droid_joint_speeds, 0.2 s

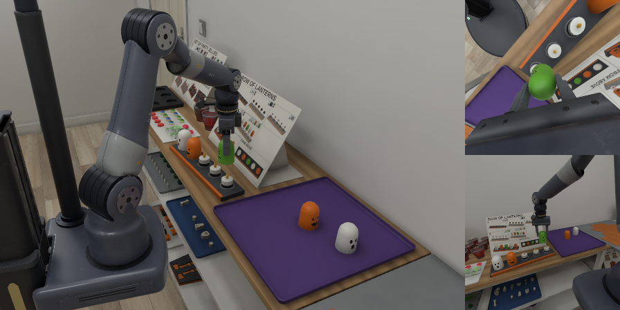R joints -38 30 86 -1 64 54, 412 269 154, 0 -1 -100, 28 96 -1, 51. Torso joints 518. Base. Camera 108 -792 738, 26 84 -48, 96 -28 2

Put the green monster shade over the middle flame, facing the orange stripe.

[-0.47, 0.23, -0.31, 0.01, 0.09, 0.21, 0.56, 0.000, 0.000, 0.000, 0.00]
